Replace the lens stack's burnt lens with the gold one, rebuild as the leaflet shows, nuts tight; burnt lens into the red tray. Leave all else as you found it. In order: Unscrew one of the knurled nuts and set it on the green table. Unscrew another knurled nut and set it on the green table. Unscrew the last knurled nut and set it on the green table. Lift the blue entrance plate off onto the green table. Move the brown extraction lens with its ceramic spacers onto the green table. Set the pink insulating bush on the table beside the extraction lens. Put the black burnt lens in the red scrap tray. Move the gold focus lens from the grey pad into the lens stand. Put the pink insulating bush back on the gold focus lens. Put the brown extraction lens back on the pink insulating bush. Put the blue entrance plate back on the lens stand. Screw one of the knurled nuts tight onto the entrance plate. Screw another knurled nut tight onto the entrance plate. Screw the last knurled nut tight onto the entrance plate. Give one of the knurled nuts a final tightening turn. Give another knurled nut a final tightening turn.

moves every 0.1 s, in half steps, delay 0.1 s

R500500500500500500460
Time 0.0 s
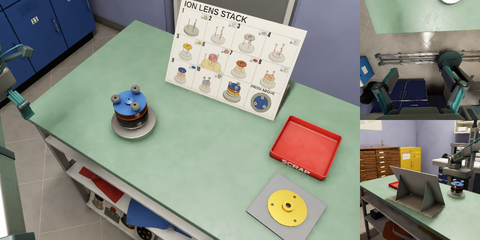C552 R396652379500600500584500445096e403604357

R506498506500506500460
R517498514500514500460
R537498528500530500460
R558502544500544500460
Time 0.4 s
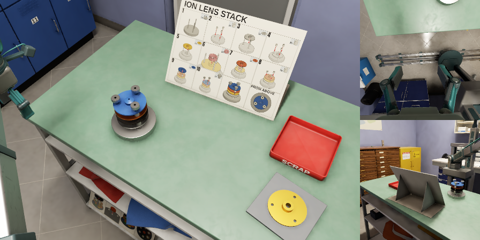C552 R397652380500600500581500442074e404604358

R572506555500556500469
R582512560500564500500
R586516561500566500500
R590518560500568500500
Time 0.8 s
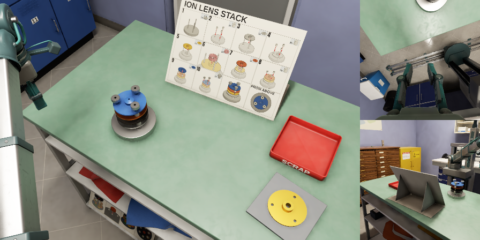C552 R408653389500600500560500420036e412605365

R592518558500568500500
R593518557501568499500
R592520555501568499500
R593524554501568499500
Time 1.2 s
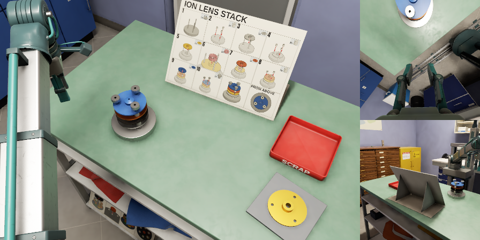C552 R423656398500600500526500404036e425607374

R593526551500568500500
R596528548500568500500
R592530544500566500500
R588534540500564500500
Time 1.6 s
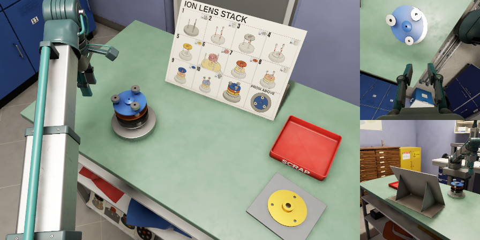C552 R438660406500600500489500401036e438610382

R572536533501554499500
R551536523501542499500
R530530513501526499500
hold
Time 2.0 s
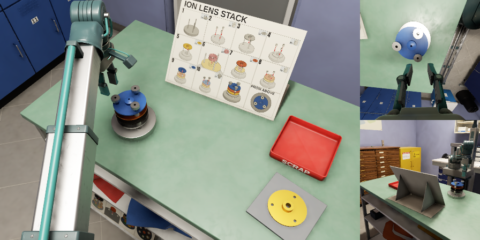C552 R449665411500600500461500408036e448615387

hold
R501502501500502500500
hold
hold
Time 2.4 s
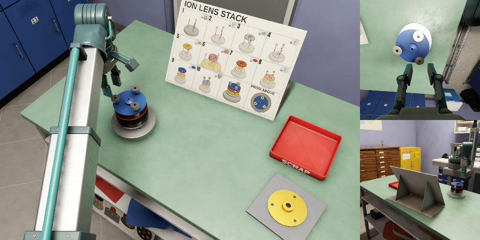C552 R450667412500600500457500410036e450617387

hold
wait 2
R500514500500500500497
R500530500
R500548503
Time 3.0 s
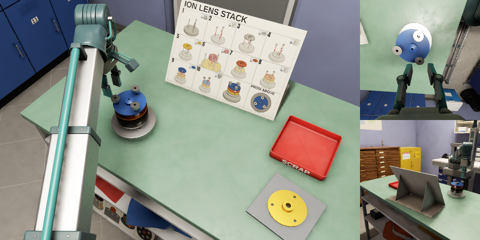C552 R450668412500600500457500410036e450617388

R500556503
R499552501
R500540500
R500524500
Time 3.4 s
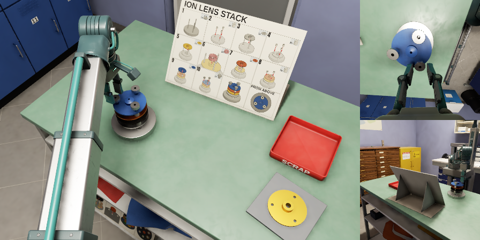C552 R450676412500600500457500410033e450624388

hold
hold
R500500500500500500467
hold
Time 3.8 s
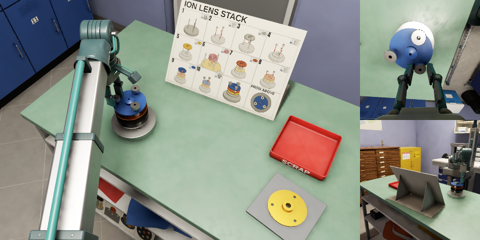C552 R450678412500600500457500410033e450627388

hold
hold
hold
hold
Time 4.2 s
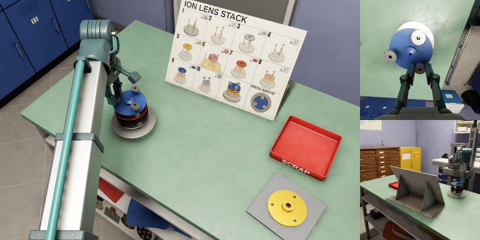C552 R450678412500600500457500410026e450627388

hold
hold
R500500500500454500500
R500500500500408500500
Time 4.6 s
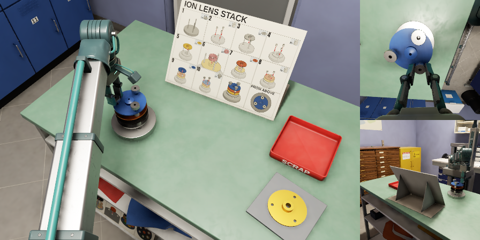C552 R450678412500600500457500410025e450627388

R500500500500370500500
R500500500500356500500
R500500500500352500500
R500500500500348500500
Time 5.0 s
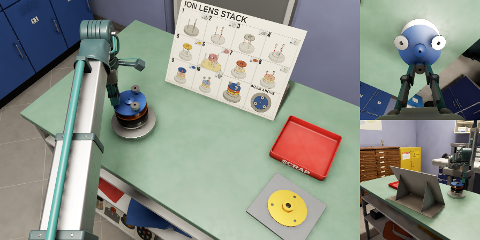C552 R450678412500600500522500402024e450627388

R500500500500348500500
R500500500500348500500
R500500500500350500500
R500500500500350500500
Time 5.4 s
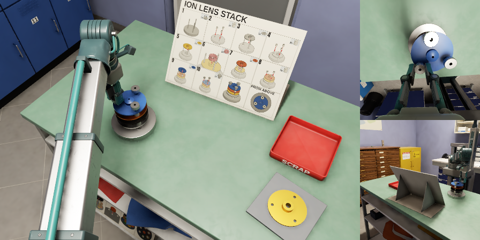C552 R450678412500600500587500450024e450627388

R500500500500350500500
R499500501500348500500
R499500501500348500500
R499500501500348500500
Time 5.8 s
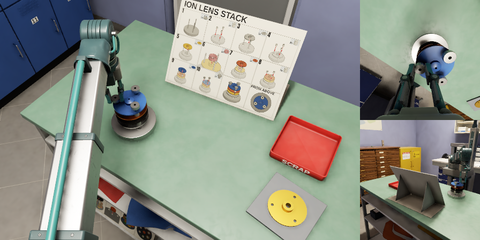C552 R450678412500600500596500529024e450627388

R499500501500350500500
R499500501500350500500
R499500501500350500500
R499500501500350500500
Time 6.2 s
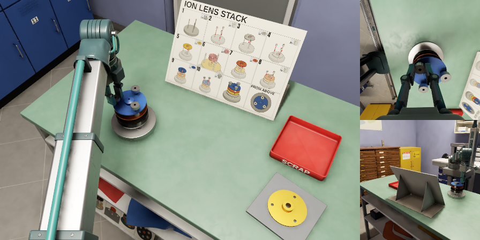C552 R450678412500600500543500590024e450627388

R499500501500350500500
R499500501500350500500
R500500500500350500500
R499500499500350500500
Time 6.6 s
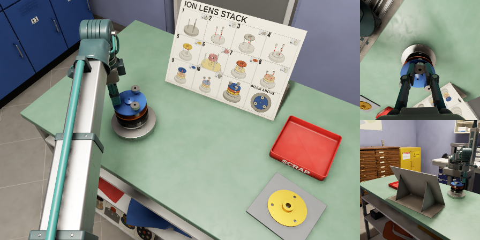C552 R450678412500600500463500593024e450627388

R499500499500350500500
R499500499500356500510
R499500499500394500500
hold
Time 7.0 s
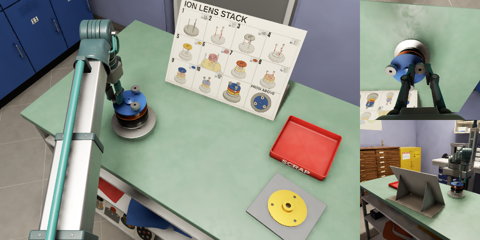C552 R450678412500600500408500538024e450627388

R500500500
R501500501500500500500
R501500501500544500500
R500500500500592500500
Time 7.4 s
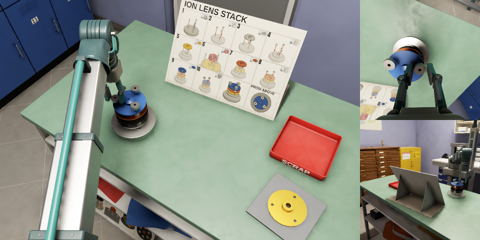C552 R450678412500600500403500524034e450627387

R500500500500628500500
R500500500500644500500
R500500500500650500500
R500500500500652500500
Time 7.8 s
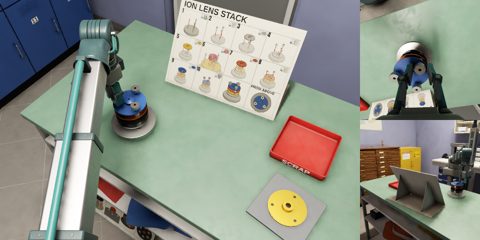C552 R450678412500600500438500578034e450627388

R500500500500652500500
R500500500500652500500
R500500500500652500500
R500500500500654500500
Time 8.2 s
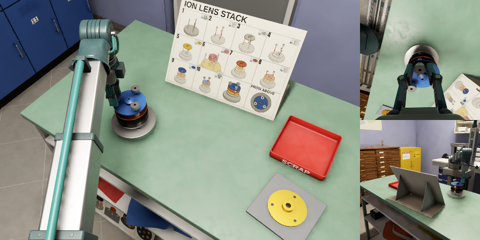C552 R450678412500600500516500599034e449627388

R500500500500654500500
R500500500500654500500
R500500500500652500500
R500500500500652500500
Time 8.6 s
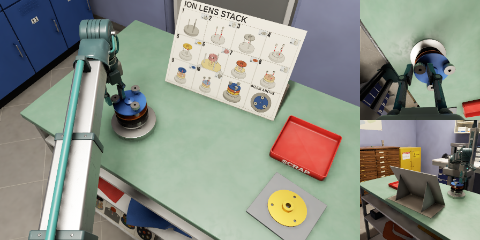C552 R450678412500600500584500554034e449627388

R500500500500652500500
R500500500500652500500
R500500500500652500500
R500500500500652500500
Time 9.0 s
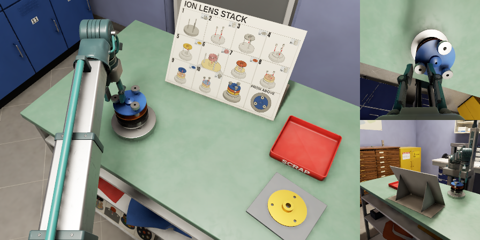C552 R450678412500600500596500474034e449627388

R500500500500654500500
R500500500500654500500
R500500500500654500500
R500500500501652499500
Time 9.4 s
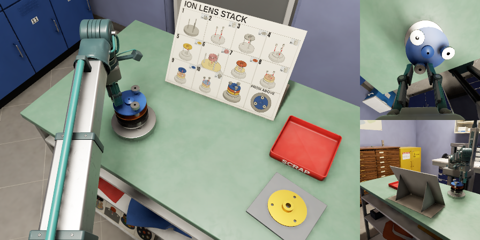C552 R450678412500600499545500411034e450627388

R500500500501652499500
R500498500500652500500
R500498500500652500500
R500500500500652500500
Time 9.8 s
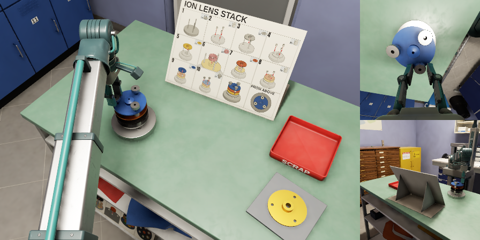C552 R450678412500600500464500407034e449627388

R500500500500652500500
R500500500500646500500
R500500500500606500500
R500500500500562500500
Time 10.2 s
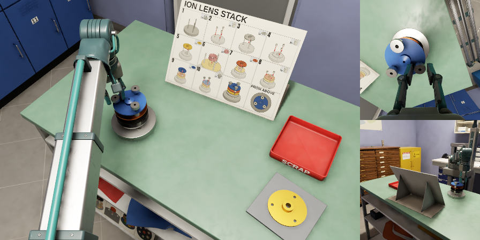C552 R450678412500600500407500463034e450626388

hold
R500500500500508500488
hold
hold
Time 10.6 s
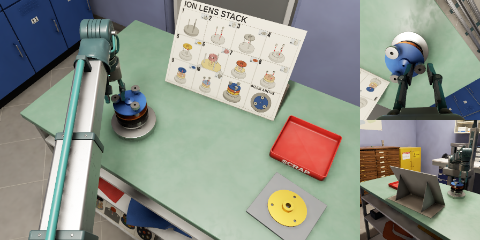C552 R450678412500600500402500480034e450626388

hold
hold
hold
R500500500500500500495
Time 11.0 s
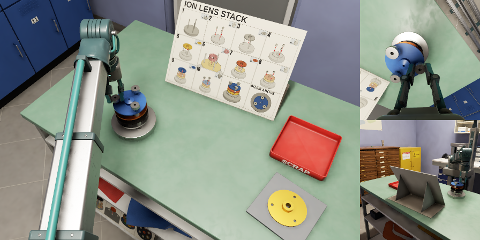C552 R450678412500600500402500480025e450626388

hold
hold
R500500500500454500500
R500500500500406500500
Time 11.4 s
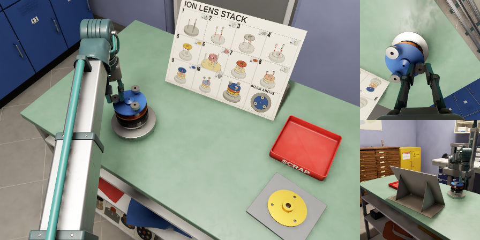C552 R450678412500600500402500479025e450626388

R500500500500368500500
R500500500500354500500
R500500500500350500500
R500500500500348500500
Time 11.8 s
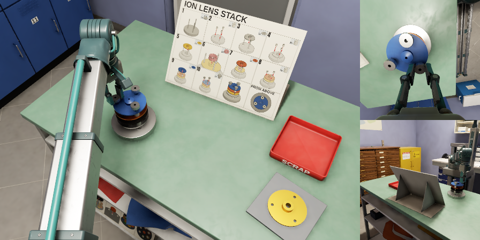C552 R450678412500600500437500423025e450626388

R500500500500348500500
R500500500500348500500
R500500500500346500500
R500500500500346500500
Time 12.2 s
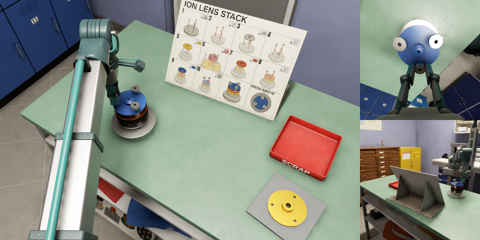C552 R450678412500600500515500401025e450626388

R500500500500346500500
R500500500500348500500
R500500500500348500500
R500500500500348500500
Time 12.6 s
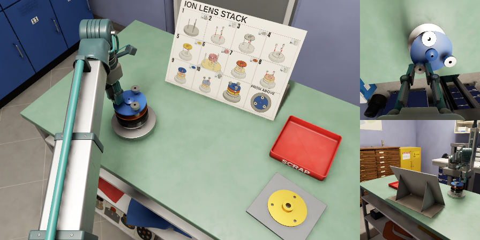C552 R450678412500600500584500445025e450626388

R500500500500348500500
R500500500500346500500
R500500500500346500500
R500500500500346500500
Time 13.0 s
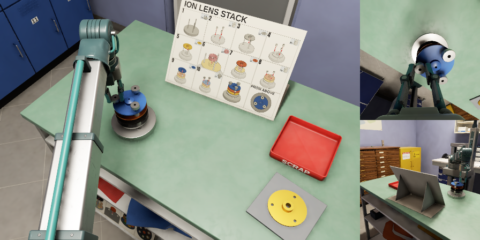C552 R450678412500600500597500525025e450626387

R500500500500348500500
R500500500500348500500
R500500500500348500500
R500500500500348500500
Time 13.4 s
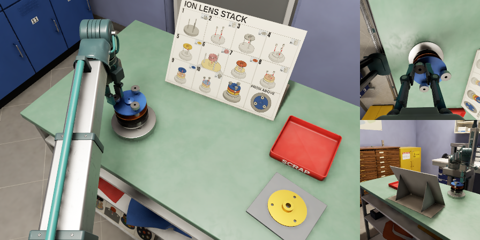C552 R450678412500600500546500589025e450626387

R500500500500346500500
R500500500500346500500
R500500500500346500500
R500500500500348500500
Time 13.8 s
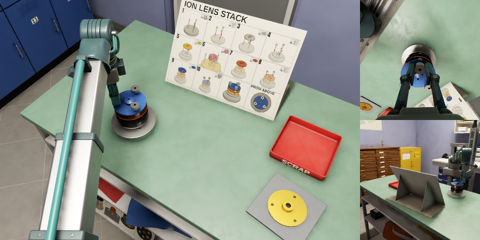C552 R450678412500600500465500594025e450626388

R500500500500348500500
R500500500500356500510
R500500500500394500509
R500500500500438500500
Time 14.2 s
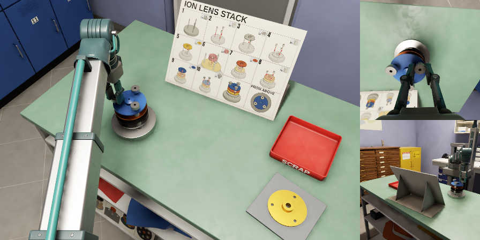C552 R450678412500600500408500539028e450626388

hold
R500500500500500500500
R500500500500544500500
R500500500500592500500
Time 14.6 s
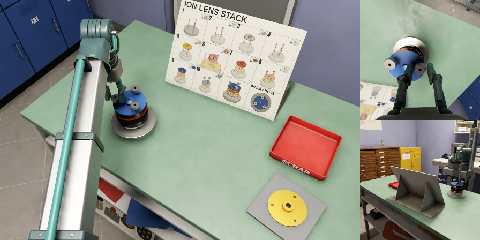C552 R450678412500600500403500524034e450626388

R500500500500628500500
R500500500500644500500
R500500500500650500500
R500500500500652500500
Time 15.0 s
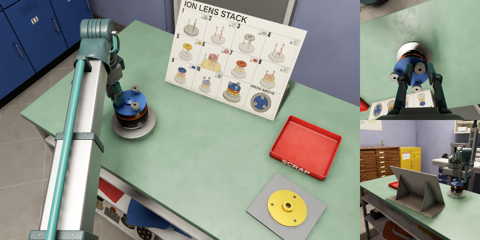C552 R450678412500600500438500578034e450626388

R500500500500652500500
R500500500499652499500
R500500500499652499500
R500500500500654500500
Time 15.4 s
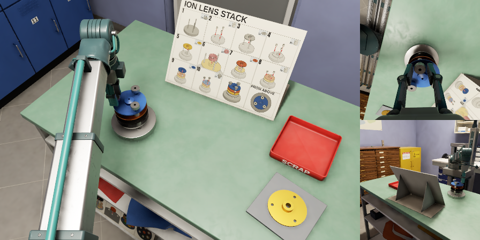C552 R450678412500600500516500599034e450626387

R500500500500654500500
R500500500500654500500
R500500500500652500500
R500500500500652500500
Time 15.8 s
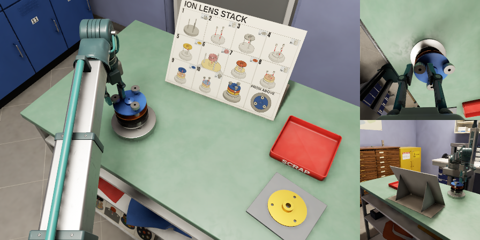C552 R450678412500600500584500554034e450626388

R500500500500652500500
R500500500500652500500
R500500500500652500500
R500500500500652500500
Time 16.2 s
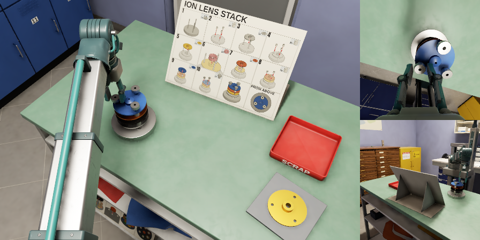C552 R450678412500600500596500474034e450626388

R500500500500654500500
R500500500500654500500
R500500500500654500500
R500500500500652500500
